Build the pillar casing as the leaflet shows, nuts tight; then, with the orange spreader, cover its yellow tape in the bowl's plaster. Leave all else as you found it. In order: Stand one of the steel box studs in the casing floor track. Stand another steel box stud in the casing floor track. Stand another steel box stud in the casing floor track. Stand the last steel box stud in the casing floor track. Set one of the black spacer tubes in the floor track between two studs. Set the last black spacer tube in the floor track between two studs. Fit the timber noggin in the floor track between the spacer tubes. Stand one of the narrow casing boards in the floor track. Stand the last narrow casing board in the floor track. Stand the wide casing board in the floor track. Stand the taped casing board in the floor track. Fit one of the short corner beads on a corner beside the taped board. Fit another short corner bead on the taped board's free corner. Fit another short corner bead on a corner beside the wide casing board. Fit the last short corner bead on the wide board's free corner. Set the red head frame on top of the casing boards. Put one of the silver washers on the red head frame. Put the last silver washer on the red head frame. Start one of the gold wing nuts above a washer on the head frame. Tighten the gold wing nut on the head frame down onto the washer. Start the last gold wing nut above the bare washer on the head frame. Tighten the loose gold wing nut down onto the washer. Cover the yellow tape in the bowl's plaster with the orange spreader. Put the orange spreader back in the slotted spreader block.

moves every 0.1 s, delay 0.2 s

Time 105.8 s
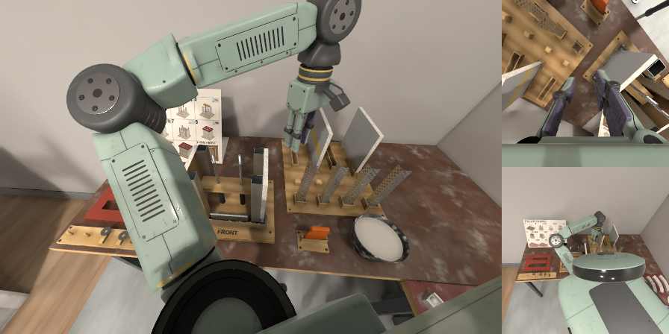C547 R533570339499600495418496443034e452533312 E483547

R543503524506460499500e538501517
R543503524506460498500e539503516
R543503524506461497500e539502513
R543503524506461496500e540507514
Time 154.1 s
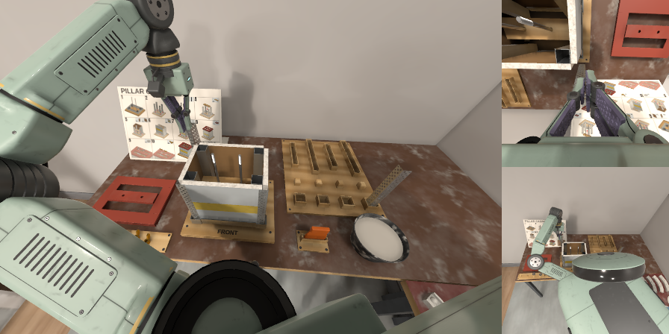C547 R456567354500600501400500507001e419544280 E483547

R506506494
hold
hold
R500500500
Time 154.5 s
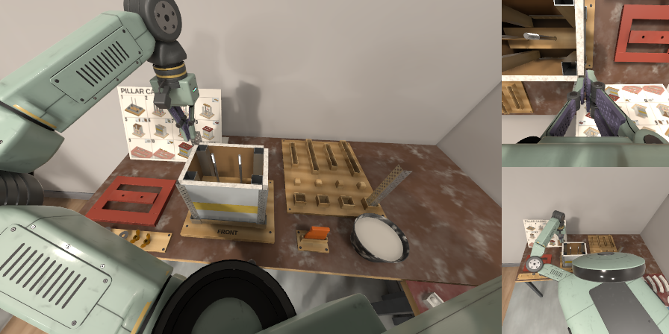C547 R459571349500600500400500508001e418543276 E483547

hold
R500501500
R500506500
R501512499
R501513499
R500510500
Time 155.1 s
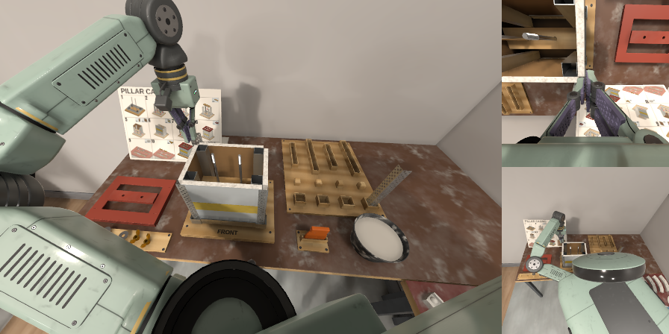C547 R459572349500600500400500508001e418543276 E483547

hold
hold
hold
R500500500500500500510
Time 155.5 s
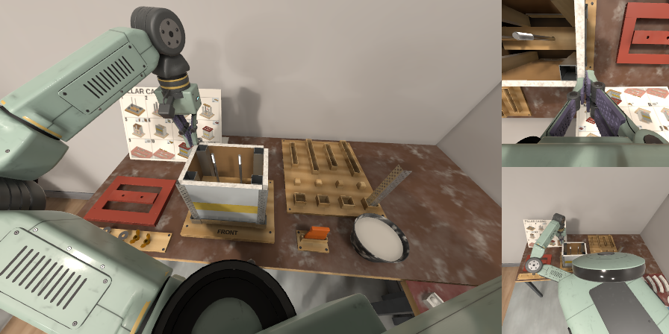C547 R459576349500600500400500508001e417545275 E483547

R500500500500500500508
hold
hold
R501496500
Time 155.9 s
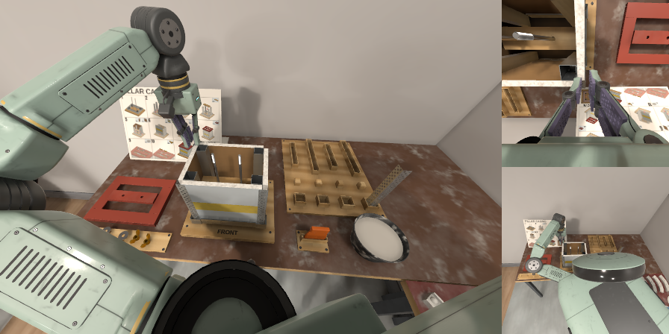C547 R459576349500600500400500508014e417545275 E483547

R501489500
R506485499500500500504
R514485498
R526491496
